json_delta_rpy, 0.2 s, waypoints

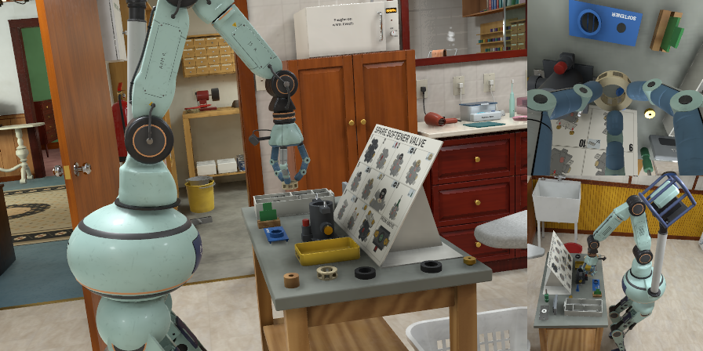R 330 41 154, 0 1 -100, 37 93 1, 29, tips 0 -23 146, 19 11 145, -20 11 145. Base. Camera 99 -1384 449, 11 97 -19, 99 -13 -9

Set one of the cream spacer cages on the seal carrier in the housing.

{"arm": {"position": {"x": 40.4, "y": -75.9, "z": 0.0}, "rotation": {"roll": -0.4, "pitch": 0.4, "yaw": -0.3}, "grip": 0.10, "thumb": {"thumb_x": 0.0, "thumb_y": 14.0, "thumb_z": -6.1}, "index": {"index_x": -18.0, "index_y": -10.0, "index_z": -10.0}, "middle": {"middle_x": 18.0, "middle_y": -10.0, "middle_z": -10.0}}, "base": {"forward": -0.5, "left": 0.0, "turn_left": 0.0}}
